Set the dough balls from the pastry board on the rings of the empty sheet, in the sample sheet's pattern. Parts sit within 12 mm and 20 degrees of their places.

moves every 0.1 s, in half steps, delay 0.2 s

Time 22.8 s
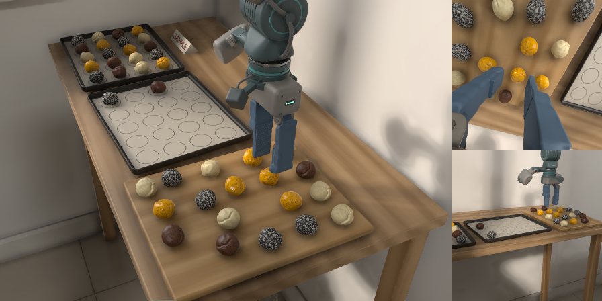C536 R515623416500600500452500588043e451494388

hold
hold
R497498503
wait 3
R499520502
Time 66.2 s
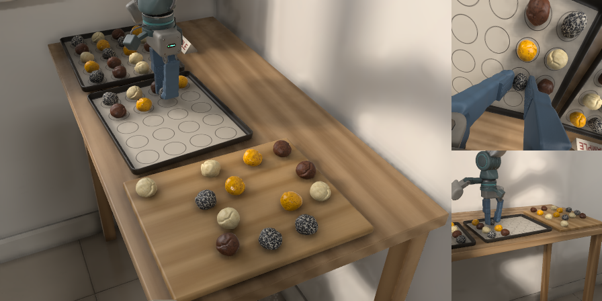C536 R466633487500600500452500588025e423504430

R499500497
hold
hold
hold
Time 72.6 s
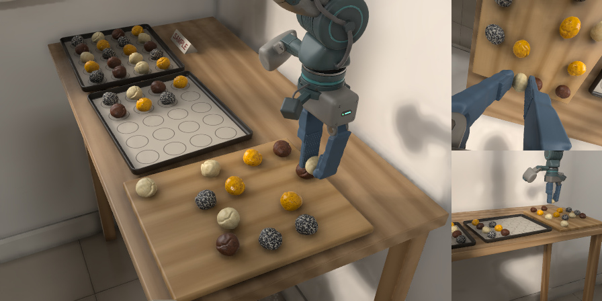C536 R533621410500600500452500588026e457506384

R443492600
R443496600
R443496600
R443498600
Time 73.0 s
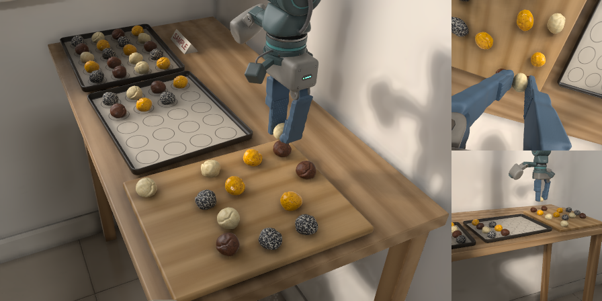C536 R521618428500600499452501588026e451499394

R443496600
R444498598
R442496597
R442498597
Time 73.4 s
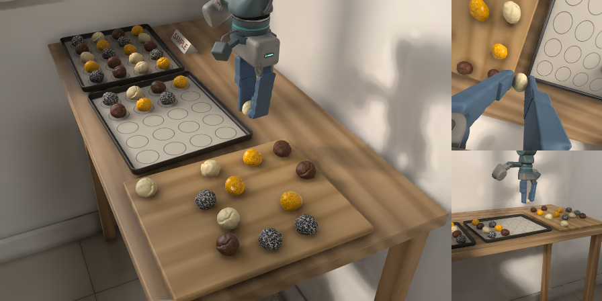C536 R508618448500600499452501588026e444498405

R444496598
R444498598
R444500598
R443508595
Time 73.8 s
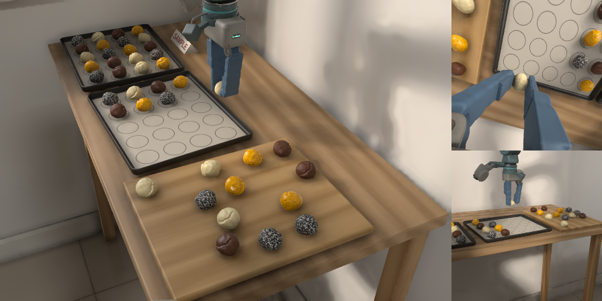C536 R495618467500600499452501588026e436499415

R447514592
R456524577
R466530557
R481526529
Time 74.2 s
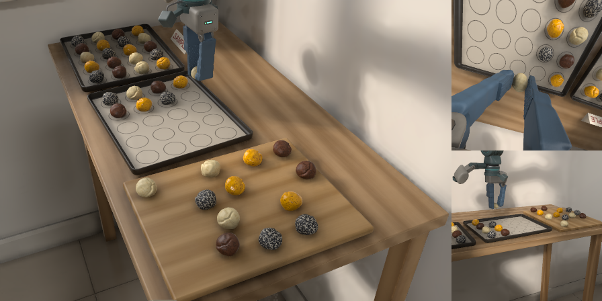C536 R483620486500600499452501588026e429506425

R492516509
R498504499
hold
hold
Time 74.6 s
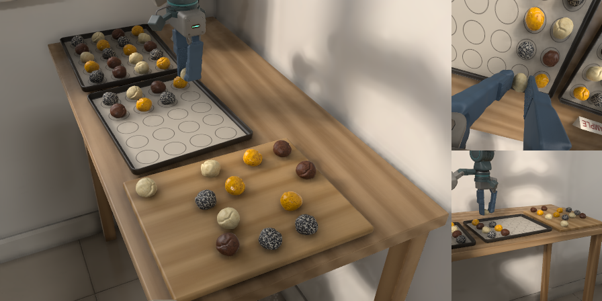C536 R478625494500600500452500588026e426513429

hold
hold
R500496496
R501496494
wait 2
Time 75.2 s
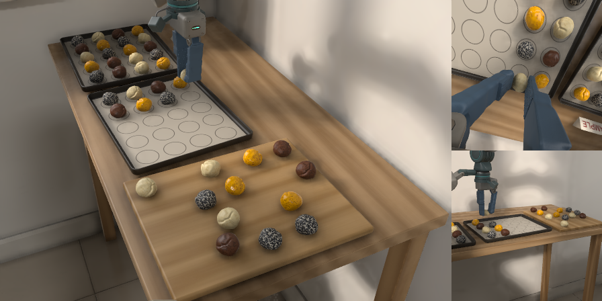C536 R478626494500600500452500588026e426513429

hold
R497520497
R498540495
R498546495
R501530498
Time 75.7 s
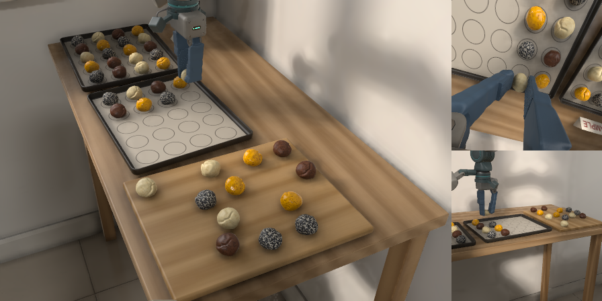C536 R478627493500600500452500588026e427514429

R499516497
R499508497500500500512
hold
hold
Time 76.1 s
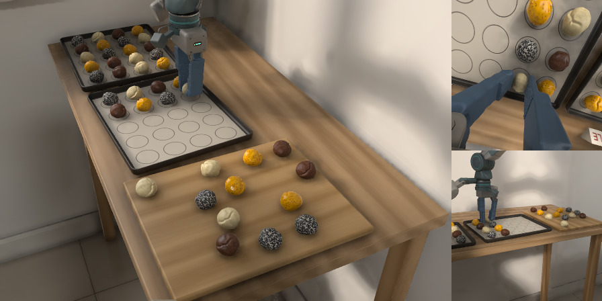C536 R478635493500600500452500588026e427520430

hold
hold
hold
hold
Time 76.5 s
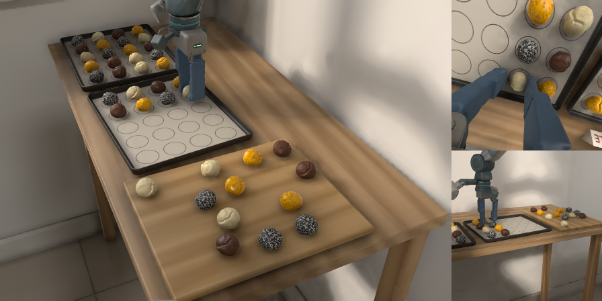C536 R478635493500600500452500588038e427521430

R496470498
R499442497
R512420477
R529426449500500500506
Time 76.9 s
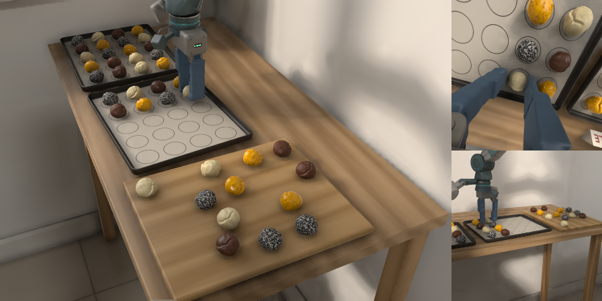C536 R478634493500600500452500588038e427520430

R546444424
R556464411
R560482402
R563490401
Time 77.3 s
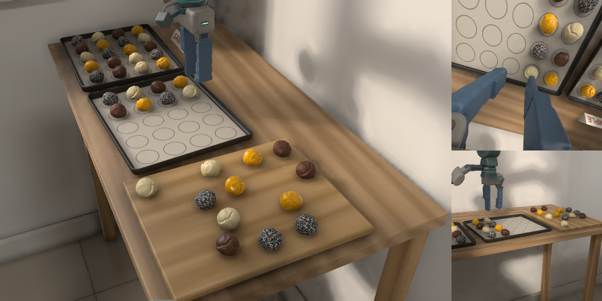C536 R484620486500600500452500588042e430506425

R561494400
R560496402
R560496402
R562498403
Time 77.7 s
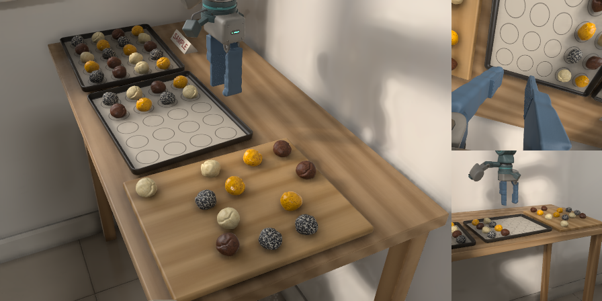C536 R500618465500600500452500588044e440502412

R563502401
R561508405
R549516417
R539520436
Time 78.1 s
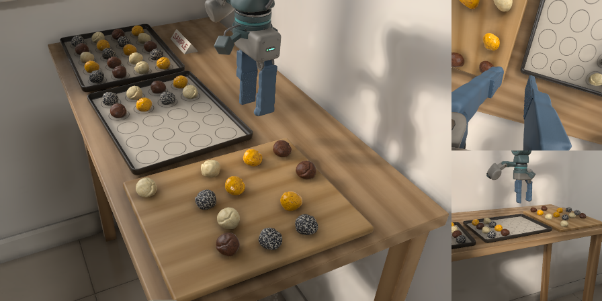C536 R513618449500600500452500588044e446503405

R521518461
R507512484
R500504496
hold
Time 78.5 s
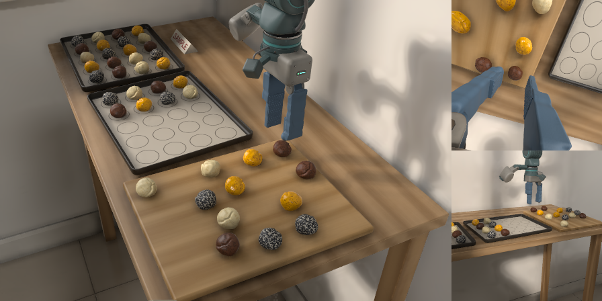C536 R523622436500600500452500588044e451508398

R498498499
hold
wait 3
R497498501
hold
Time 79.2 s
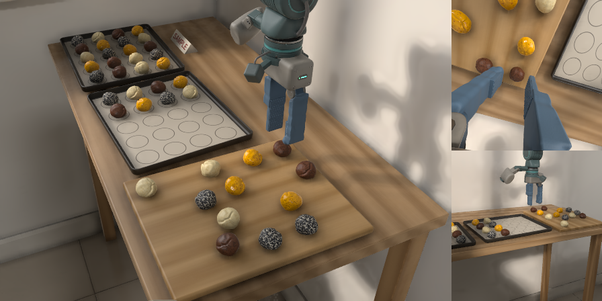C536 R523623436500600500452500588044e451509398

hold
R496496498
hold
hold
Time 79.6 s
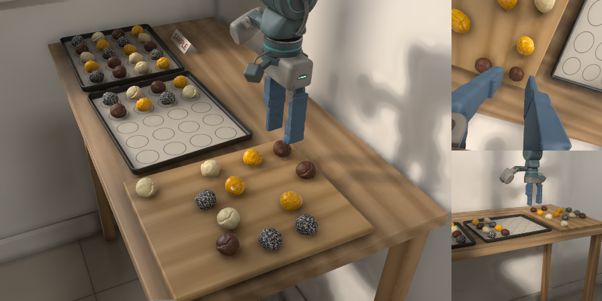C536 R523623436500600500452500588044e451509398

R499520497
R502540495
R501546494
R502530496
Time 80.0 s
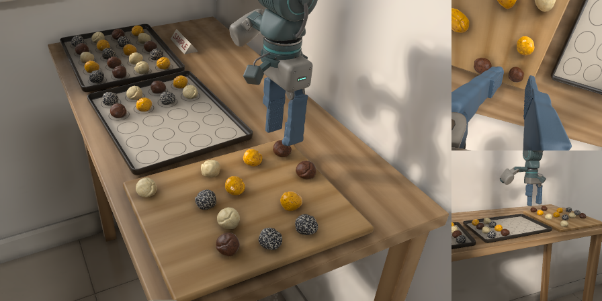C536 R523626436500600500452500588044e451509398

R499516497
R500508496
hold
hold
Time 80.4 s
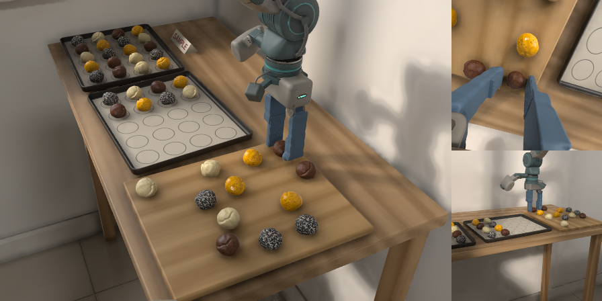C536 R523632436500600500452500588044e452516398

hold
R496496498500500500480
R497496497
hold
R499498497
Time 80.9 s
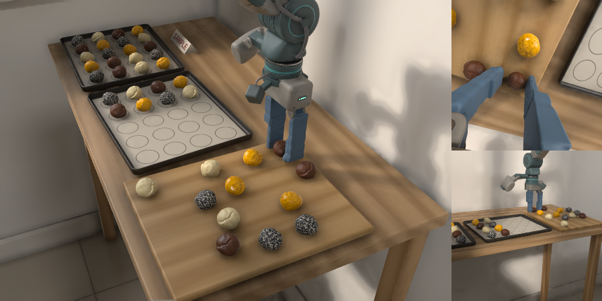C536 R523633435500600500452500588044e453516398

hold
hold
hold
hold
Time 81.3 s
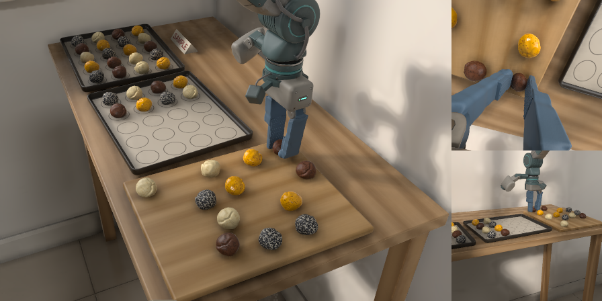C536 R524633435500600500452500588028e453516398

R498468499
R495442502
R481428524
R461438549
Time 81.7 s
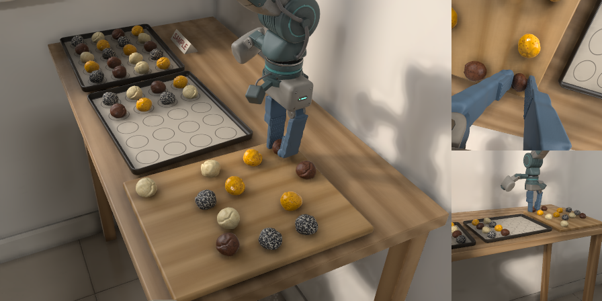C536 R524631435500600499452500588026e453515398

R446456574
R436472586
R432488590
R432494590
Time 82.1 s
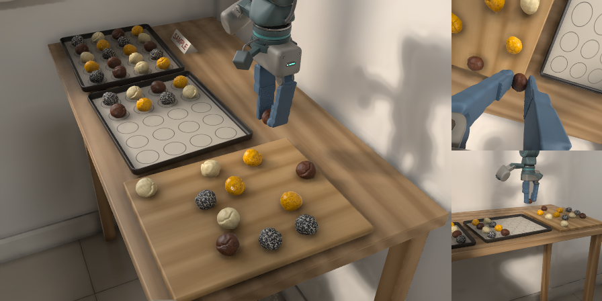C536 R517619443500600500452500588026e448504402

R431498592
R431500592
R432504590
R436512586
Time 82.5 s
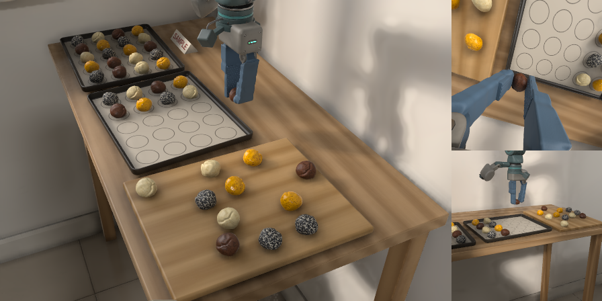C536 R502618461500600499452501588026e440501412

R445524570
R460532552
R477528527
R492516509
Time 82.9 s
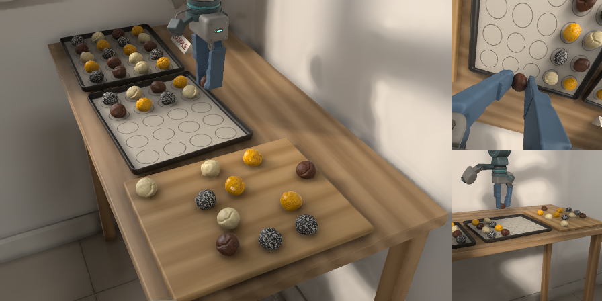C536 R488621477500600499452501588026e432504421

hold
hold
hold
hold
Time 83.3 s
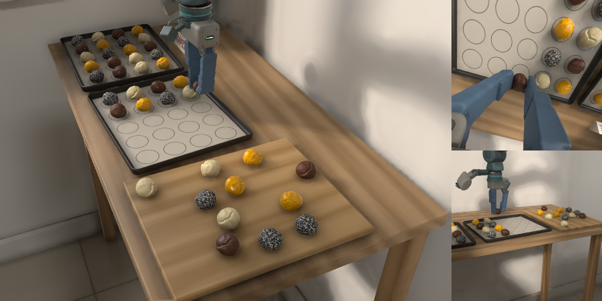C536 R485626481500600499452500588026e431507424

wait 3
R497520497
R497540497
R497546497
R498532499
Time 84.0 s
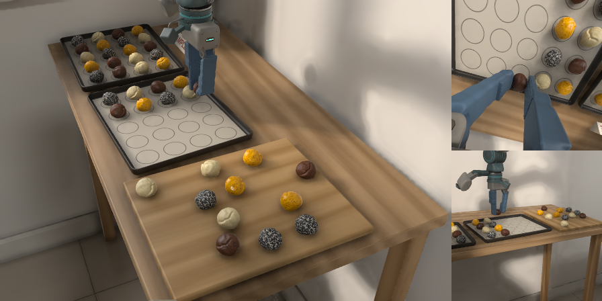C536 R485628481500600500452500588026e431508424

R496516498
R497508497501500498512
hold
hold
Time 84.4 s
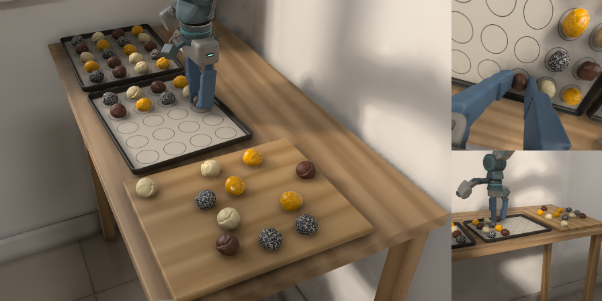C536 R485635481500600500452500588026e432514425

hold
hold
hold
R497468501
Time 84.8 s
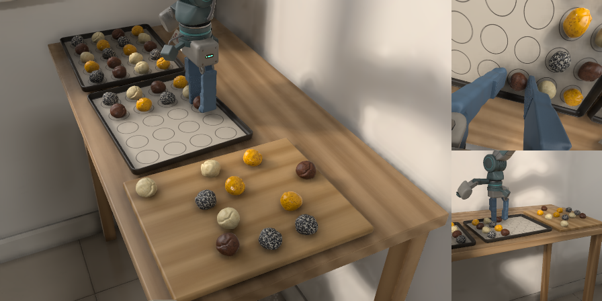C536 R485635481500600500452500588038e432514425

R499442497
R508422477
R516430448499500502505
R528444421
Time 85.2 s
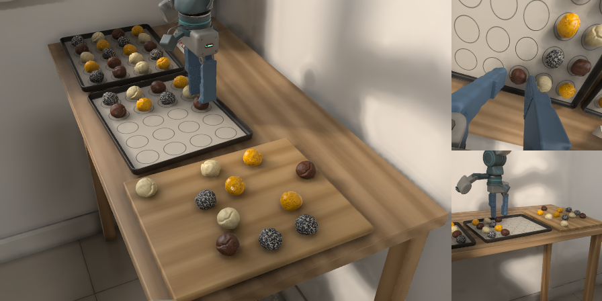C536 R485628481501600500452500588038e431510424

R533464405
R535480395
R535488395
R535494395
